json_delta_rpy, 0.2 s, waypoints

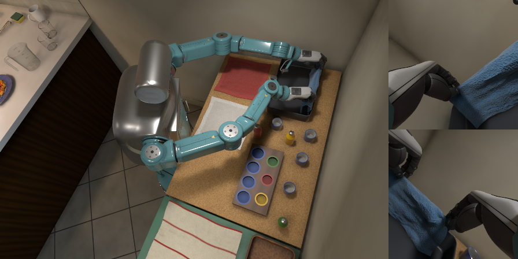R 740 65 915, 48 3 -88, 87 -17 47, 0, tips 15 36 124, 22 52 126, 6 51 124. L 813 242 915, 48 3 -88, -87 16 -47, 0, tips 17 -43 123, 22 -58 127, 4 -57 125. Base. Camera 440 -572 1984, -19 44 -88, 98 1 -21

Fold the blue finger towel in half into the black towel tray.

{"right": {"position": {"x": -12.5, "y": 4.4, "z": -11.4}, "rotation": {"roll": 0.2, "pitch": 2.8, "yaw": 0.5}, "thumb": {"thumb_x": 4.5, "thumb_y": 37.3, "thumb_z": -19.0}, "index": {"index_x": -4.1, "index_y": -28.9, "index_z": -15.3}, "middle": {"middle_x": -1.2, "middle_y": -9.7, "middle_z": -5.2}}, "left": {"position": {"x": -12.3, "y": 5.8, "z": -11.3}, "rotation": {"roll": 0.5, "pitch": 2.4, "yaw": 0.0}, "thumb": {"thumb_x": 3.3, "thumb_y": -31.3, "thumb_z": -17.3}, "index": {"index_x": -3.1, "index_y": 27.0, "index_z": -13.6}, "middle": {"middle_x": 0.4, "middle_y": 9.6, "middle_z": -5.1}}, "base": {"forward": -0.1, "left": 0.0, "turn_left": 0.0}}
